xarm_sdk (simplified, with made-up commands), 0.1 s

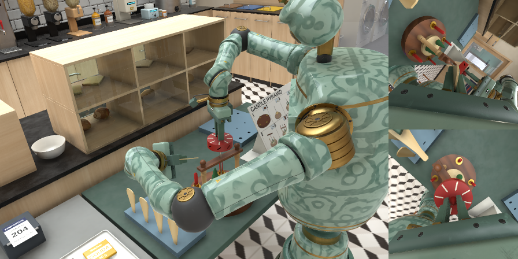R 361 -98 267, 1 1 -100, 54 -84 0, 17. L 458 39 245, -30 -84 -46, 18 -52 84, 2. Base. Camera 129 901 853, 27 -84 -48, -96 -27 -7
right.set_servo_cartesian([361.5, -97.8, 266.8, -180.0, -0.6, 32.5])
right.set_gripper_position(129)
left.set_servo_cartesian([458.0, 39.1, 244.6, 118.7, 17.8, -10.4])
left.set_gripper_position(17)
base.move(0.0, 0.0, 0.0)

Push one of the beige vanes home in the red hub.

right.set_servo_cartesian([361.6, -97.8, 266.4, -180.0, -0.6, 32.5])
right.set_gripper_position(0)
left.set_servo_cartesian([450.4, 23.8, 246.6, 111.4, 24.8, -13.0])
left.set_gripper_position(0)
base.move(0.0, 0.1, 0.0)
